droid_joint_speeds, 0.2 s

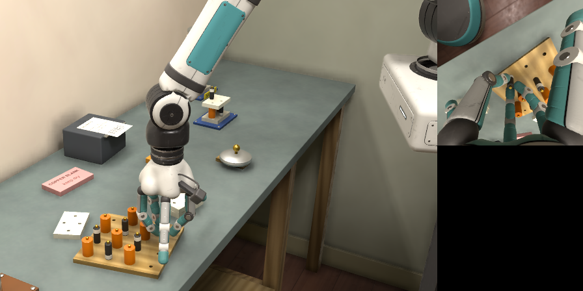R joints -18 53 96 0 30 30, 579 171 42, 0 0 -100, 98 -20 0, 14, tips 0 -14 147, 113 -37 129, 9 13 147, -9 13 147, -113 -37 129. Torso joints 778. Camera 437 1116 673, 5 -90 -43, -100 -8 5

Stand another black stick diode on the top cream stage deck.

[0.00, 0.00, 0.00, 0.00, 0.00, 0.00, 1.00, 0.000, 0.021, 0.000, 0.000, 0.000, 0.000, -0.011, -0.015, 0.001, 0.011, -0.018, 0.001, 0.000, 0.000, 0.000, 0.000]
